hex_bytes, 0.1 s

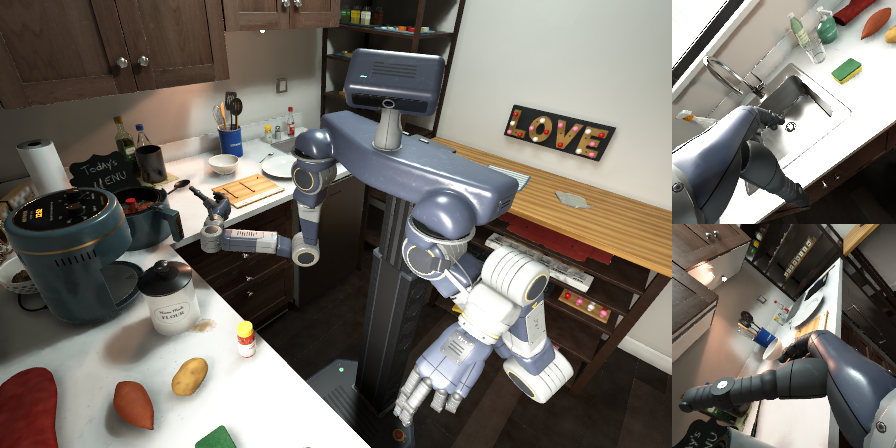R -434 660 1103, -74 0 68, 68 0 74, 84, tips 96 -21 84, 21 78 126, 4 77 126, -12 79 121, -28 80 109. L 177 536 314, 0 100 0, 78 0 62, 96, tips 15 12 123, 24 -105 124, 6 -106 125, -10 -40 66, -21 -39 60. Base. Camera 818, 3 56 83, 100 -5 0

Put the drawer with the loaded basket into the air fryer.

7957798157F17FF7FC226800800800800800800800800800800800800800800800800800800800800800000800800800800800800800800800800800800800800800800800800
